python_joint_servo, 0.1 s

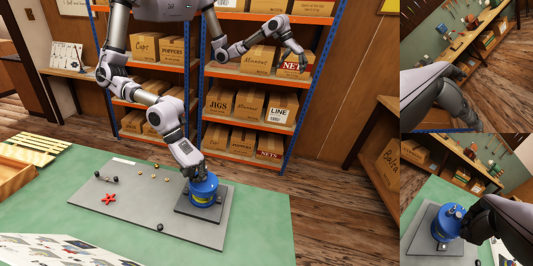R joints -9 22 96 17 -47 7, 444 -404 138, 4 -1 -100, 100 -5 4, 10, tips 15 34 124, 21 58 125, 5 61 125, -12 43 56, -28 40 51. L joints 16 13 113 12 -92 5, 530 326 354, 0 0 -100, -100 0 0, 96, tips 15 12 123, 26 -105 124, 5 -106 125, -16 -106 122, -40 -102 103. Torso joints 668. Base. Camera 708 -795 612, -45 71 -55, 83 55 4
right.servo_j([-0.153, 0.378, 1.671, 0.288, -0.825, 0.122])
right.gripper.move(0.010)
right.move_thumb(0.015, 0.034, 0.124)
right.move_index(0.021, 0.058, 0.125)
right.move_middle(0.005, 0.061, 0.125)
right.move_ring(-0.012, 0.043, 0.056)
right.move_little(-0.028, 0.040, 0.051)
left.servo_j([0.282, 0.223, 1.973, 0.208, -1.600, 0.087])
left.gripper.move(0.096)
left.move_thumb(0.015, 0.012, 0.123)
left.move_index(0.026, -0.105, 0.124)
left.move_middle(0.005, -0.106, 0.125)
left.move_ring(-0.016, -0.106, 0.122)
left.move_little(-0.040, -0.102, 0.103)
torso.move(0.668)
base.move(0.000, 0.000, 0.000)

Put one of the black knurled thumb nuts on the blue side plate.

right.servo_j([-0.151, 0.371, 1.655, 0.284, -0.811, 0.115])
right.gripper.move(0.000)
right.move_thumb(0.016, 0.044, 0.121)
right.move_index(0.021, 0.054, 0.123)
right.move_middle(0.005, 0.054, 0.122)
right.move_ring(-0.012, 0.042, 0.056)
right.move_little(-0.027, 0.040, 0.051)
